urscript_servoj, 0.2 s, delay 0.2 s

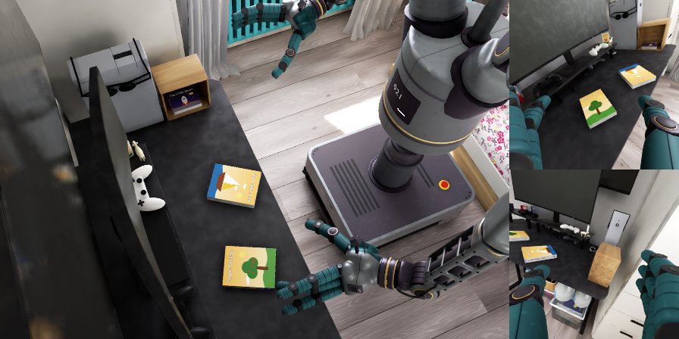R joints 60 57 -6 133 108 85 -134, 521 -384 229, 96 22 -16, 26 -93 27, 202, tips 0 -119 232, 37 116 235, 0 116 235, -37 116 235. L joints 42 53 -5 105 -92 -59 82, 702 356 211, 70 -61 -36, -71 -65 -28, 202, tips 0 118 232, 37 -164 207, 0 -115 235, -37 -164 207. Torso joints 222. Camera 1003 684 1602, -18 -41 -90, -92 39 2
servoj([1.0513, 1.0007, -0.1127, 2.3195, 1.8867, 1.4885, -2.3382]) # right
rq_move(0) # right
set_thumb([0.000, -0.119, 0.232]) # right
set_index([0.037, 0.116, 0.235]) # right
set_middle([0.000, 0.116, 0.235]) # right
set_ring([-0.037, 0.116, 0.235]) # right
servoj([0.7355, 0.9173, -0.0933, 1.8310, -1.6039, -1.0357, 1.4231]) # left
rq_move(0) # left
set_thumb([0.000, 0.118, 0.232]) # left
set_index([0.037, -0.164, 0.207]) # left
set_middle([0.000, -0.115, 0.235]) # left
set_ring([-0.037, -0.164, 0.207]) # left
set_torso([0.222])

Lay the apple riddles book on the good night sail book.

servoj([0.6722, 0.9604, -0.0634, 1.8702, -1.3520, -0.8480, 1.4040]) # left
rq_move(32) # left
set_thumb([0.000, 0.103, 0.234]) # left
set_index([0.037, -0.161, 0.210]) # left
set_middle([0.000, -0.093, 0.238]) # left
set_ring([-0.037, -0.161, 0.210]) # left
